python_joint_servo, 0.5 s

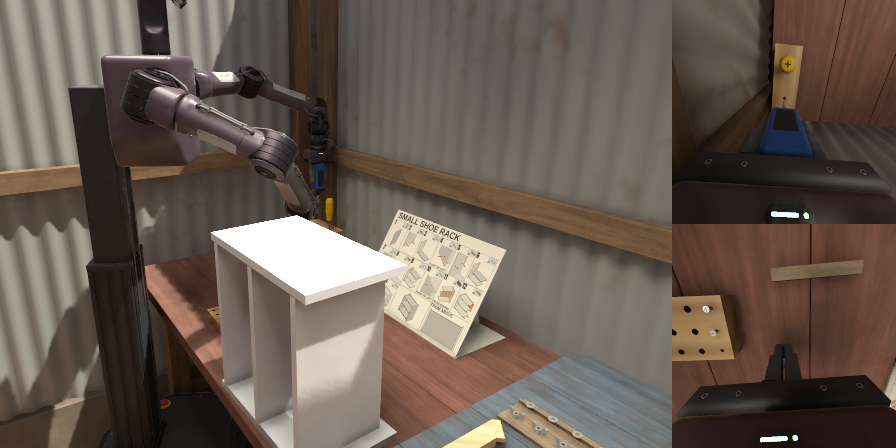R joints 67 12 -120 75 -51 -13 37, 408 -54 47, 0 0 -100, 89 46 0, 2. L joints 96 53 -131 49 -64 25 -153, 526 562 259, 0 0 -100, -90 -45 0, 42. Torso joints 872. Base. Camera 340 -1402 711, 13 94 -31, 99 -13 1
right.servo_j([1.176, 0.216, -2.090, 1.309, -0.893, -0.232, 0.641])
right.gripper.move(0.002)
left.servo_j([1.683, 0.926, -2.278, 0.847, -1.118, 0.444, -2.677])
left.gripper.move(0.042)
torso.move(0.872)
base.move(0.000, 0.000, 0.000)

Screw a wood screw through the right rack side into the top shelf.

right.servo_j([1.215, 0.270, -2.093, 1.401, -0.852, -0.235, 0.570])
right.gripper.move(0.000)
left.servo_j([1.782, 0.972, -2.272, 0.946, -1.190, 0.394, -2.668])
left.gripper.move(0.032)
